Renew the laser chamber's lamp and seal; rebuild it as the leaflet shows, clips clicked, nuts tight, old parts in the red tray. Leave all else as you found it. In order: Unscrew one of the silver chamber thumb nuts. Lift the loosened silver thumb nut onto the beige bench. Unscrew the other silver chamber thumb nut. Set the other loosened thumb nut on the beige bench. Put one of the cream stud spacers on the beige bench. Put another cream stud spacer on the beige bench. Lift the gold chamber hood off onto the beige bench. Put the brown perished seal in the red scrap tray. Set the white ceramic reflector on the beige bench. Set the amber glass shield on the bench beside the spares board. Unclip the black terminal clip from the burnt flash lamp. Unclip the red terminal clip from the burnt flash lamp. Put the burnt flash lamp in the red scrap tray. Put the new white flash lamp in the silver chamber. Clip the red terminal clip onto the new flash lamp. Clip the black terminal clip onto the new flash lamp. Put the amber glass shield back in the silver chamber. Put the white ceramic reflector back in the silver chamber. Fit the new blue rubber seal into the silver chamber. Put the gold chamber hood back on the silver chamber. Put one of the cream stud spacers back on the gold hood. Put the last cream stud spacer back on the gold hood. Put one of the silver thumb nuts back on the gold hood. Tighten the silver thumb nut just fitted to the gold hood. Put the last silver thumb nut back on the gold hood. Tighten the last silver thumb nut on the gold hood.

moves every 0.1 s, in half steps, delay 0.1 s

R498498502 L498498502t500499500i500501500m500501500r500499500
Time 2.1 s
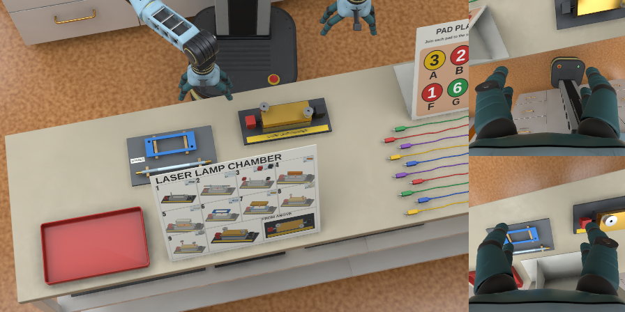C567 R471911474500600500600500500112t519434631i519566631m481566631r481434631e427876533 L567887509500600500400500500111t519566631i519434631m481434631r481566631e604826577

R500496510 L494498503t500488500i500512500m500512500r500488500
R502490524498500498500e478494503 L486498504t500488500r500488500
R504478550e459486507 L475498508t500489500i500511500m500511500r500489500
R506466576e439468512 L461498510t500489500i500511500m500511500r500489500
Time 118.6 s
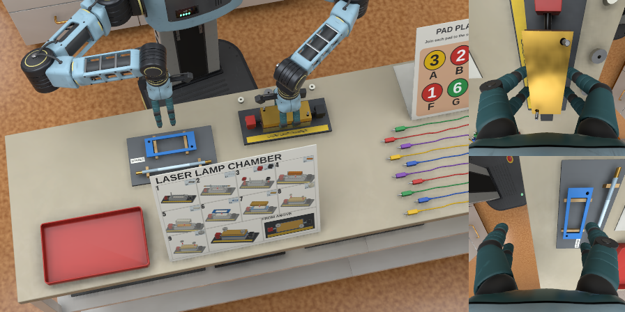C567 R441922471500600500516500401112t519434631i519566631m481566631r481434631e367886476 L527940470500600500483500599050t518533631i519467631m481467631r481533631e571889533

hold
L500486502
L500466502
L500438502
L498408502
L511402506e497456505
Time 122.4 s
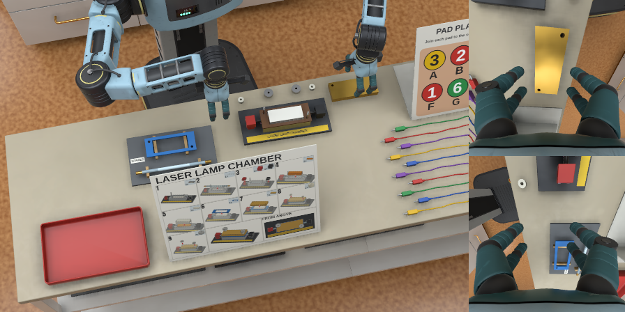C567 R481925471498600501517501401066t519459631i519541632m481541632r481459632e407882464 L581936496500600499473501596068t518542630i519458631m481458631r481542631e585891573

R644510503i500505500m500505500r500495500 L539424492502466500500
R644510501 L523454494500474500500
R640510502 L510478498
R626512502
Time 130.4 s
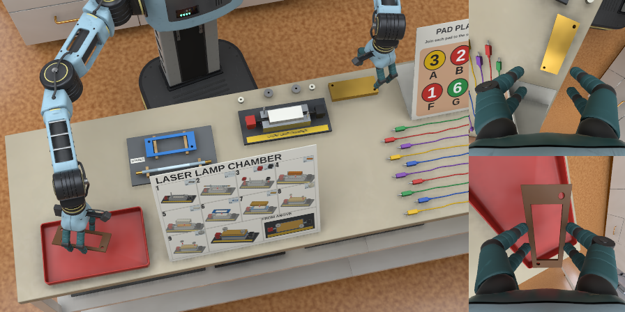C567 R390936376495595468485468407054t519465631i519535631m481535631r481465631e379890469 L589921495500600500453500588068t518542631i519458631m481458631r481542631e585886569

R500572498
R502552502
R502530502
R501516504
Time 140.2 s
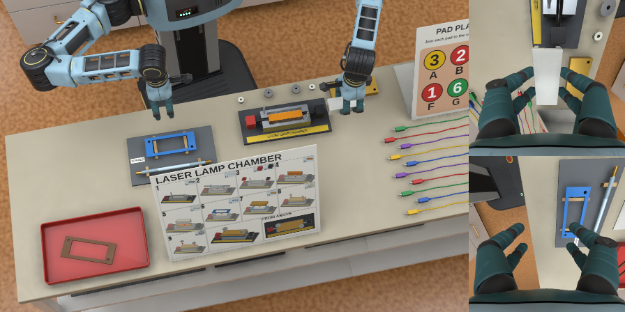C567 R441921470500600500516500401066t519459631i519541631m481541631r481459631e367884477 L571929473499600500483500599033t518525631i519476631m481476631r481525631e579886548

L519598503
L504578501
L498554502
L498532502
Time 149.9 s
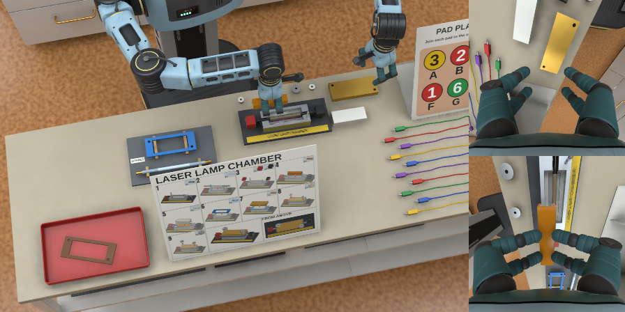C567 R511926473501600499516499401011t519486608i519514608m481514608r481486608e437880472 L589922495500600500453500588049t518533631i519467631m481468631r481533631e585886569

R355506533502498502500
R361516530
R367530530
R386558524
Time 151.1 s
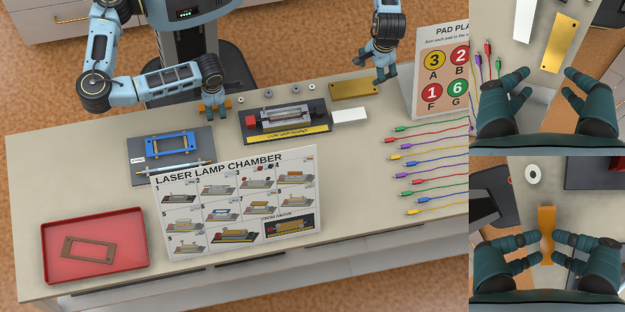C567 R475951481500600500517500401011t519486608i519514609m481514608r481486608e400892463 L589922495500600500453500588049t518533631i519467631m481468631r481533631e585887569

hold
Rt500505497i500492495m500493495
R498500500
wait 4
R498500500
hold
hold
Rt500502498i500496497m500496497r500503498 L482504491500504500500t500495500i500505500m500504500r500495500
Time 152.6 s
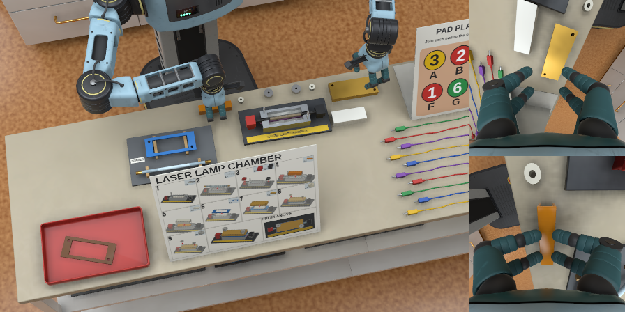C567 R475952481500600500517500401013t519485608i519515609m481515609r481485608e400893463 L583924491500600500459500591042t518530631i519471631m481470631r481529631e584887566

R496458501i500505500 L384534434500526500500t500490498i500515496m500514497r500485497
R488436498t500497501r500497501 L393532440498526500500t500502501i500496501m500496501r500504501
R473418494 L409528450498526500500t500503501
R445414485 L433520464498524500500i500492502m500493502
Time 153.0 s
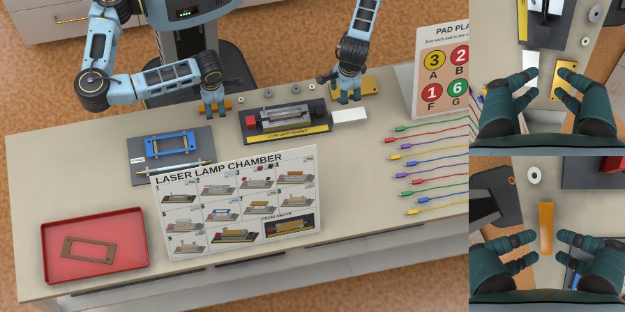C567 R474945481500600500517500401025t519479609i519520609m481521609r481480609e400890464 L565929480501600501473500596030t518524630i519478630m481477630r481522630e582886555

R417420475 L454512477498520500500
R396432468 L471506486
R387438466500502502500 L483502493
R385442464
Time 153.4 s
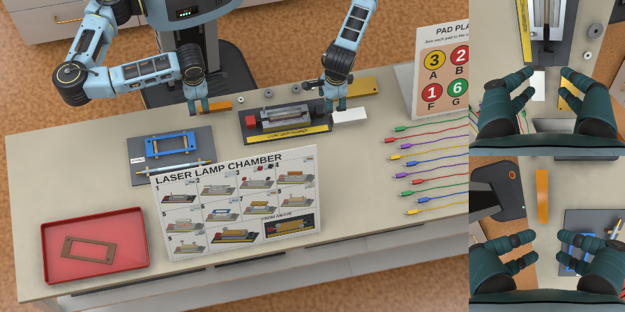C567 R462932477501600500517500401026t519479609i519521609m481521609r481480609e388886466 L558932476501600500483500598039t518528631i519473631m481472631r481527631e580887549

R387446466
R404454471
R425464478
R455478487
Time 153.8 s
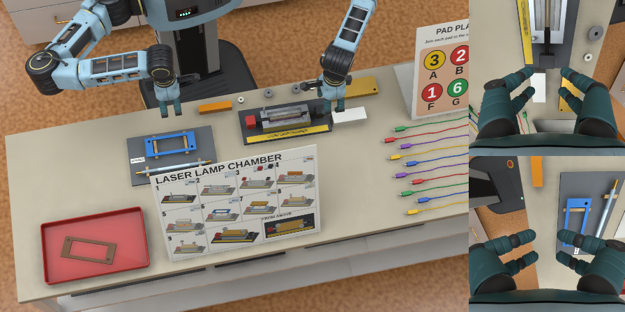C567 R444923471502600500516500401026t519479609i519521609m481521609r481480609e370885474 L557932476500600500483500599039t518528631i519473631m481472631r481528631e580887548

hold
R492496499
hold
hold
hold
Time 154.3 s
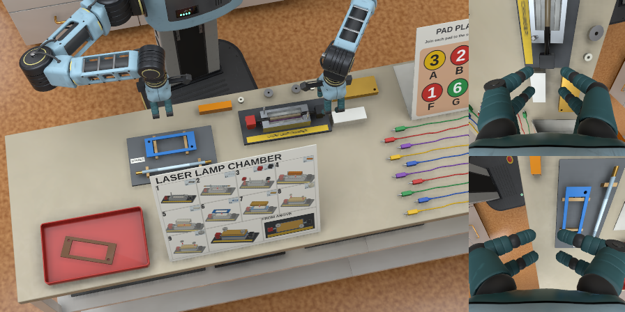C567 R440921470501600500516500401026t519479609i519521609m481521609r481480609e366885477 L557932476500600500483500599039t518528631i519473631m481472631r481528631e580887548

L498516502
L498532500
L500550500
L500554500
L500546502500500500500
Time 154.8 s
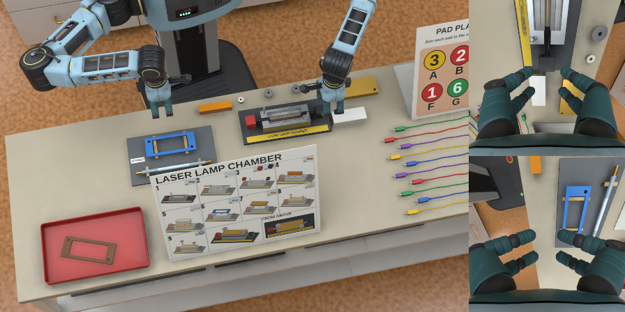C567 R440921470500600500516500401026t519479609i519521609m481521609r481480609e366885477 L557937475500600500483500599039t518528631i519472631m481472631r481528631e580890549

L498536502
L498522502
L498514502
hold
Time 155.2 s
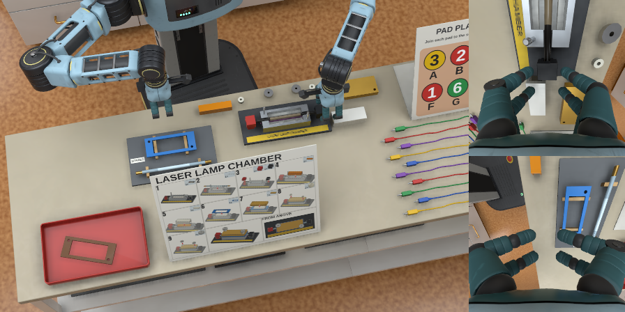C567 R440921470500600500516500401026t519479609i519521609m481521609r481480609e366885477 L557943476500600500483500599039t518528631i519472631m481472631r481528631e580891549

hold
hold
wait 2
Lt500488500i500512500m500512500r500489500
hold
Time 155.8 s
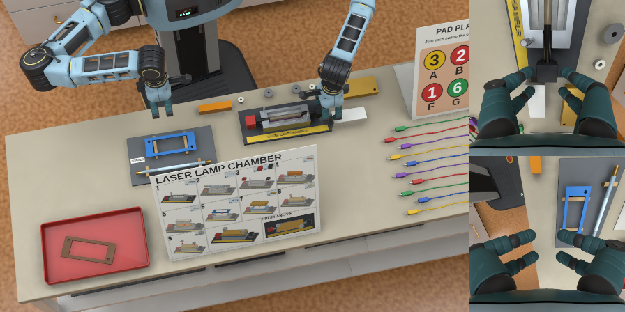C567 R440921470500600500516500401026t519479609i519521609m481521609r481480609e366885477 L557944476500600500483500599039t518528631i519472631m481472631r481528631e580892549

Lt500492500i500508500m500508500r500492500
Lt500497498i500506497m500505497r500495498
Lt500491496i500515493m500512494r500489495
Lt500485493i500524489m500520490r500481491
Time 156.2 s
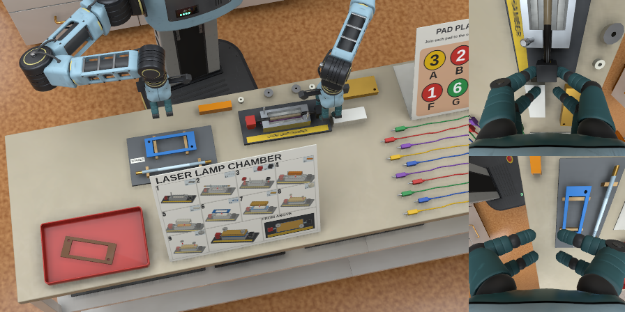C567 R440921470500600500516500401026t519479609i519521609m481521609r481480609e366885477 L557944476500600500483500599025t518520632i519479632m481483631r481518631e580892549

Li500522491m500516493r500484493
Lt500483494i500524490m500511495r500488495
L500494502m500508497r500491497
L500490502r500491496
L500488502
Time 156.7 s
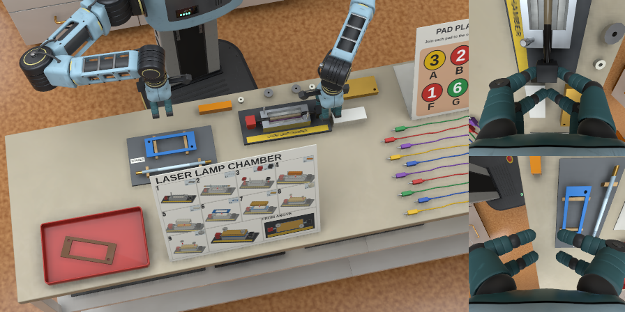C567 R440921470500600500516500401026t519479609i519521609m481521609r481480609e366885477 L557944476500600500483500599022t518519630i519480631m481495626r481506626e580892549

L500484502
L498484502
hold
hold
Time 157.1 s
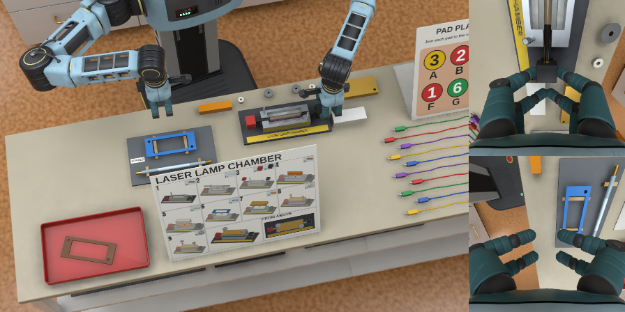C567 R440921470500600500516500401026t519479609i519521609m481521609r481480609e366885477 L557942476500600500483500599022t518519630i519480631m481494626r481506626e580891549

hold
Ri500501501m500500501r500499500
Rt500495507i500506508m500505508r500494507
Rt500482517i500519518m500519518r500481518
Rt500468520i500534521m500535521r500465521
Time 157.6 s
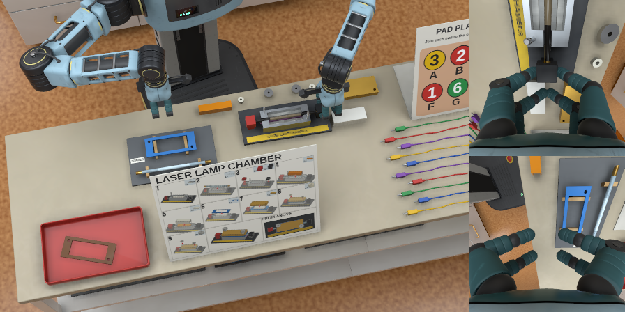C567 R440921470500600500516500401033t519475614i519524613m481524613r481476613e366885477 L557942476500600500483500599022t518519630i519480631m481494626r481506626e580891549

Rt500465514i500534515m500535515r500465515
Ri500528505m500528505r500472505
Rt500487500
Lm500508496
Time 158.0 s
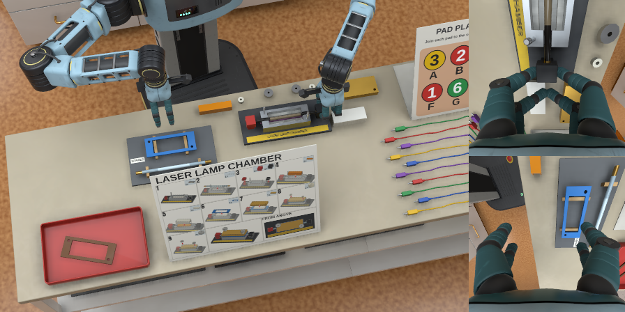C567 R440921470500600500516500401108t519438632i519562631m481562631r481438631e366885477 L557942476500600500483500599022t518519630i519480631m481494626r481506626e580891549

Lm500507496r500492495
R502500502t500505500i500493500m500493500r500507500 L500496502t500481492i500529486m500513493r500488493
R516502501t500512500i500487500m500487500r500513500 L500480502500496500500t500472486i500541475m500524483r500476483
R536506498t500512500i500488500m500488500r500512500 L500460502500492500500t500471485i500543472m500526481r500474481
R570512495t500511500i500488500m500488500r500512500e565490461 L503434504500486500500t500470484i500544471m500527480r500473480
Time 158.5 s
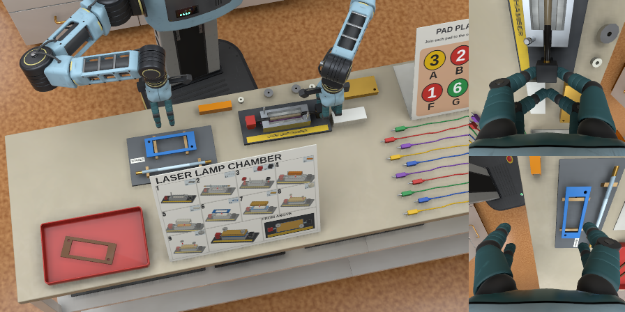C567 R441922470500600500516500401103t519441632i519559631m481559631r481440631e367885476 L557941476500600500483500598022t518519630i519480631m481495626r481506626e580891549

R598518494t500511500i500488500m500488500r500512500e592484453 L509416507500482500500
R620522493t500511500i500488500m500488500r500512500e613488449 L534418521500478500500
R629522493t500511500i500488500m500488500r500512500 L561434539500478500500
R633522495t500511500i500488500m500488500r500512500 L590454556500478500500
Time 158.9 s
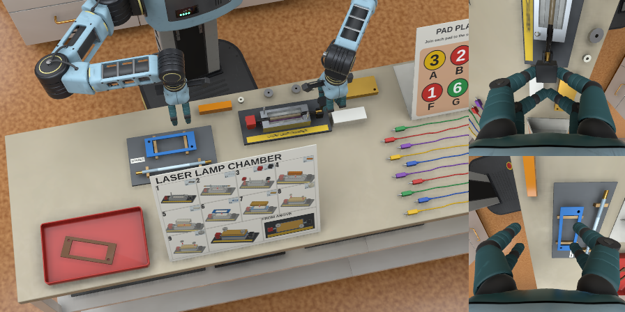C567 R455924468499600501516501401074t519455631i519545631m481545631r481455631e380883469 L559929477500600500474500596021t518518630i519480631m481496626r481506626e580887549

R635524494t500511500i500488500m500488500r500512500 L606470566500478500500
R635524493t500501500i500498500m500498500r500502500 L613480571500478500500
R631524493t500509498i500486498m500486498r500514498 L610484569502478500500e513496569
R612522494t500505500i500495500m500495500r500505500 L595488560502482500500e509496553
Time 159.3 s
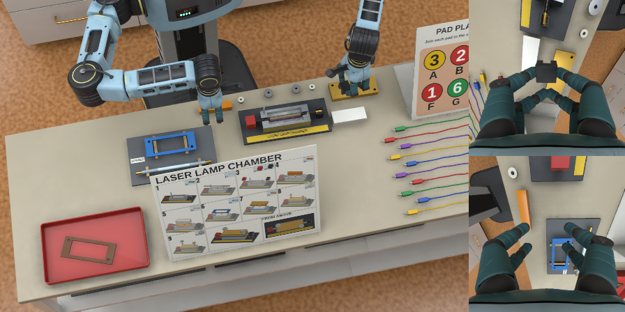C567 R477928467499600501516501401050t519467632i519533631m481533631r481467631e401883464 L575923486500600499462501592021t518518630i519480631m481496626r481506626e583886560

R590518496t500511498i500485497m500485497r500515497 L572490545502486500500
R562512496t500521494i500470489m500470489r500530489 L541492528
R540508498t500499501i500503501m500503501r500497501
R522504498t500492502 L503496506
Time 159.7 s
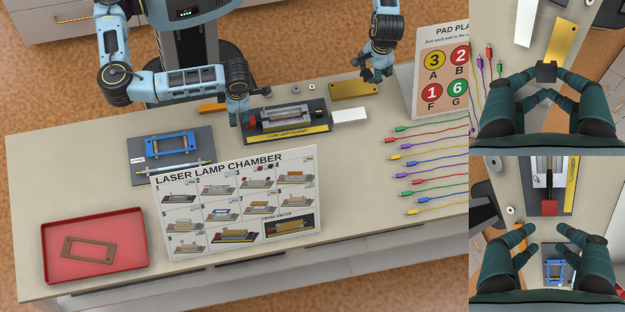C567 R493931466499600501516501401020t519480629i519517628m481517628r481483628e417884465 L588922494499600500454500589021t518518630i519480631m481496626r481506626e585886568

R512502500
hold
Ri500503500m500503500r500497500
hold
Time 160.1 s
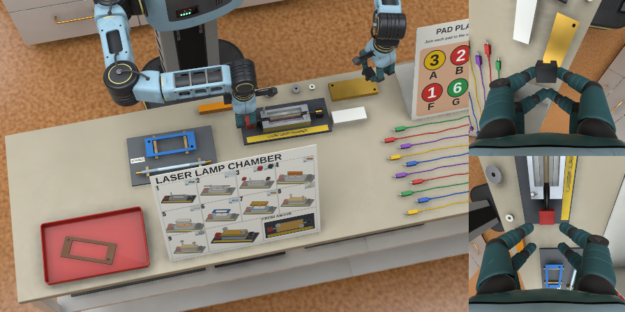C567 R497932465500600500516500401039t519472631i519527631m481527631r481473631e420884465 L589921495500600500453500588021t518518630i519480631m481496626r481506626e585886569

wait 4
L496498501
hold
hold
R498516500 Lt500471486i500544470
R498532500
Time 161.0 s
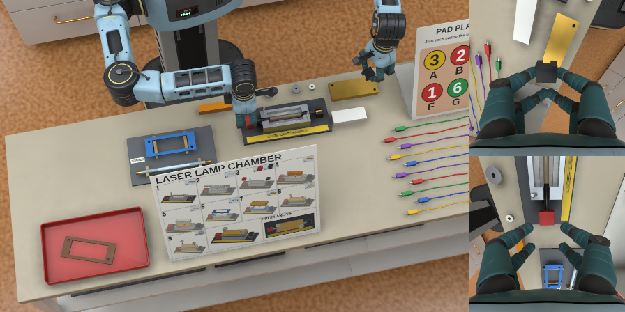C567 R497932465500600500516500401040t519472631i519528631m481528631r481472631e420884465 L589921495500600500453500588021t518518630i519480631m481496626r481506626e585886569

R498550500
R498554500
R496548503
R496536503
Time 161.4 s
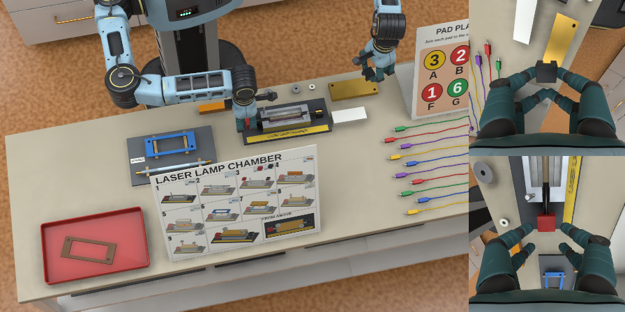C567 R497940465500600500516500401040t519472631i519528631m481528631r481472631e420887465 L589921495500600500453500588021t518518630i519480631m481496626r481506626e585886569

R496522503
R498512500
R498506500
L498498500
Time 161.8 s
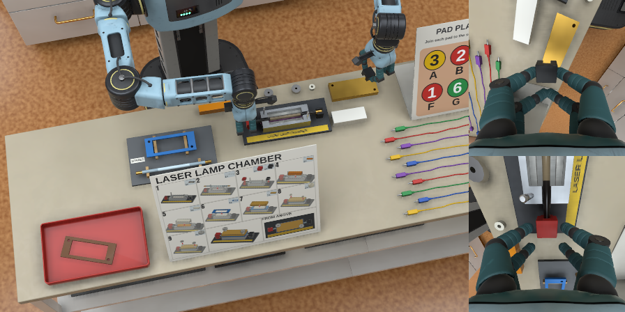C567 R497944465500600500516500401040t519472631i519528631m481528631r481472631e420890465 L589921495500600500453500588021t518518630i519480631m481496626r481506626e585886569

hold
hold
hold
Rt500512500i500488500m500488500r500512500
hold
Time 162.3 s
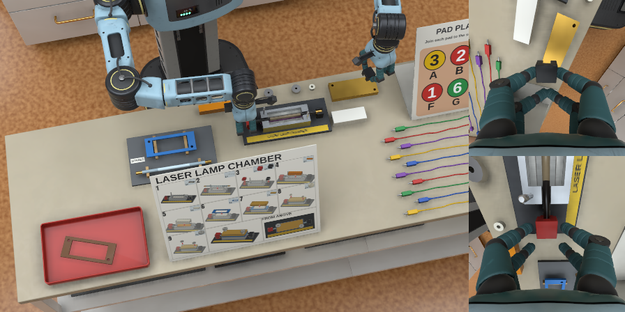C567 R497944465500600500516500401039t519473631i519528631m481528631r481472631e420890465 L589921495500600500453500588021t518518630i519480631m481496626r481506626e585886569

Rt500508500i500492500m500492500r500508500
Rt500503498i500494498m500495498r500505498
Rt500509496i500484494m500488495r500512495
Rt500515493i500476489m500480490r500520490
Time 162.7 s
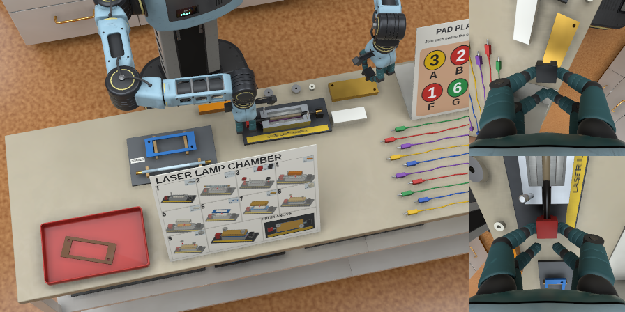C567 R497944465500600500516500401025t519480631i519521631m481516630r481484630e420890465 L589921495500600500453500588021t518518630i519480631m481496626r481506626e585886569

Rt500515494i500478490m500484492r500516492
Rt500517494i500476490m500489495r500511495
R498494500
R498492500
R498488500
R498484500
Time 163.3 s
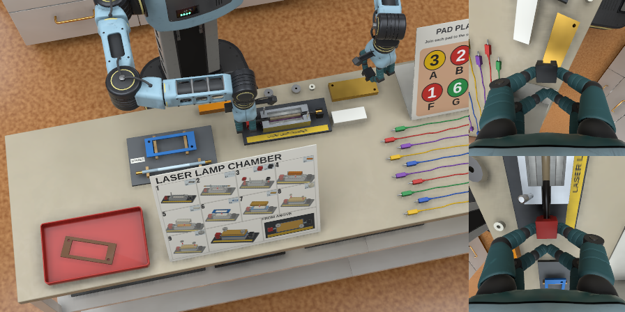C567 R497944465500600500516500401023t519480630i519519631m481506626r481494626e420890465 L589921495500600500453500588021t518518630i519480631m481496626r481506626e585886569

R498482502
hold
hold
R498498500
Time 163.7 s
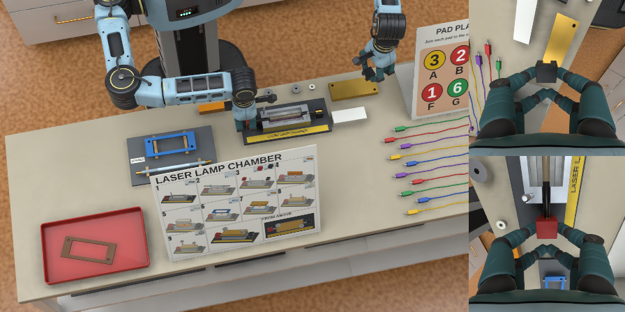C567 R497942465500600500516500401023t519481630i519520631m481506626r481494626e420889465 L589921495500600500453500588021t518518630i519480631m481496626r481506626e585886569

hold
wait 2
R496482503
R496466501
R488450500
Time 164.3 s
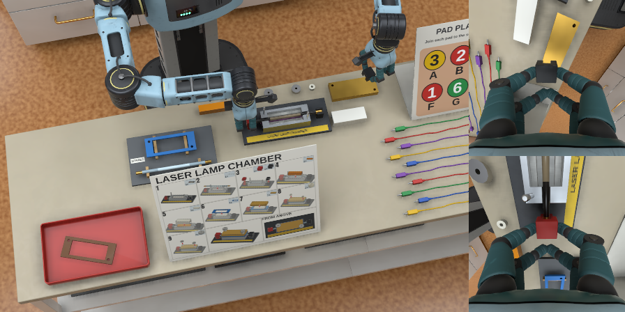C567 R497941465500600500516500401023t519481630i519520631m481506626r481494626e420889465 L589921495500600500453500588021t518518630i519480631m481496626r481506626e585886569

R475448498
R454468493 Li499545469
R434500490
R434542490
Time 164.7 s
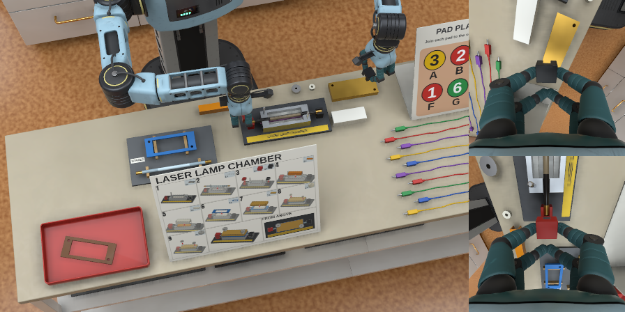C567 R491934464500600500516500401023t519481630i519520631m481506626r481494626e414886464 L589921495500600500453500588021t518518630i519481631m481496626r481506626e585886569

R444572493500498502500
R465582498e469530497
R482574499
R492554501
